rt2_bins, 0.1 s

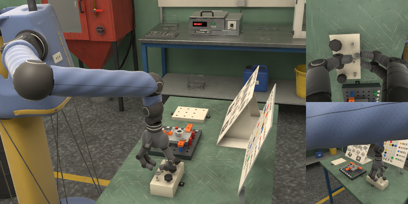R 666 -450 83, 0 -1 -100, -96 29 0, 20, tips 0 -22 159, 15 20 160, -15 20 159. Base. Camera 872 -1677 945, -15 90 -42, 99 14 -6

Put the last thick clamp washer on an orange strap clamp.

0 128 128 128 128 128 128 222 128 128 128 128 128 128 128 128 128 128 128 128
